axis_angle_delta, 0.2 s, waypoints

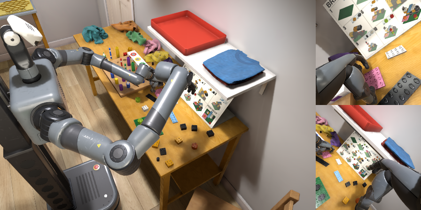R 603 -197 338, -1 1 -100, 96 30 0, 96, tips 17 -13 122, 29 106 123, 6 107 125, -18 107 121. L 687 176 28, 0 0 -100, -99 -15 0, 34, tips 17 -12 112, 27 -81 113, 6 -44 75, -13 -40 67. Base. Camera 194 -824 1045, 30 62 -72, 90 -43 1

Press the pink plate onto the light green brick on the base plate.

right thumb: 0.0 0.0 0.0
left position: 0.0 0.0 -0.6; rotation: 0.64 -0.29 0.71 0.7; gripper: 3.4; thumb: 0.0 0.0 0.0; index: 0.1 0.0 0.0; middle: 0.0 0.0 0.0; ring: 0.0 0.0 0.1
base: 0.0 0.0 0.0
